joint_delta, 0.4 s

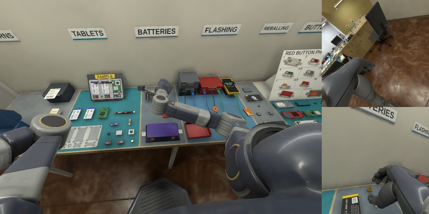R joints 40 49 -88 96 -19 -81 111, 612 -183 102, 64 4 -76, 56 -71 43, 36, tips 15 21 125, 24 72 125, 6 72 125, -10 40 66, -21 39 60. L joints 9 74 48 129 -106 -96 4, 114 465 252, 2 1 -100, 77 -64 1, 96, tips 15 12 123, 21 -106 124, 4 -106 125, -13 -107 122, -28 -104 102. Torso joints 557. Base. Head -19 52. Camera 104 -25 592, 59 -20 -78, -32 -95 0

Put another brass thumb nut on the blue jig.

R330574706244662441536499t500500500i500500500m500500500r500500499l500500500 L501501499500500500498500 B500500500 E501500
